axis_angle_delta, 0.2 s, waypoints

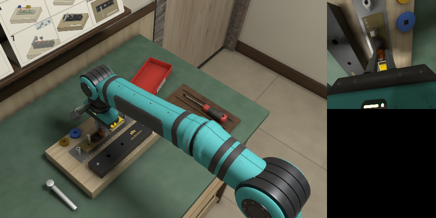R 822 13 73, 0 0 -100, 100 7 0, 21. Base. Camera 250 427 992, 41 -52 -75, -72 -69 8

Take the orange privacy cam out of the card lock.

position: 0.0 0.0 0.4; rotation: -0.66 -0.75 -0.05 0.1; gripper: 0.0
base: 0.0 0.0 0.0
